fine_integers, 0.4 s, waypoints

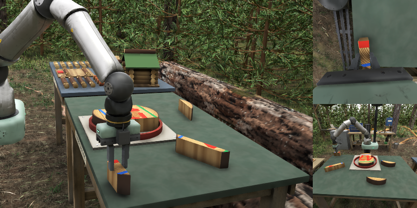R 384 -475 76, 0 0 -100, 99 11 0, 29. Base. Camera 170 -1289 497, 35 89 -28, 93 -36 4
38444,-47525,7551,-20925,-23422,81,2887,0,0,0

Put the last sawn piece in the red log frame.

39131,-42862,14302,-22508,-21943,78,1897,1,1,0
